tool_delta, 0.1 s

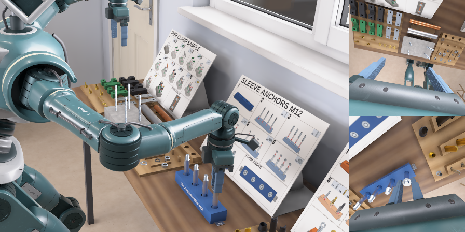R 138 681 1030, -1 100 -1, 14 -1 -99, 22. L -188 459 1645, 0 100 0, 40 0 -92, 110. Base. Camera 1547, 1 42 91, 100 -4 0

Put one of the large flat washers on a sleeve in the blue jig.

R500500507500500500478 L500500500 B500500500
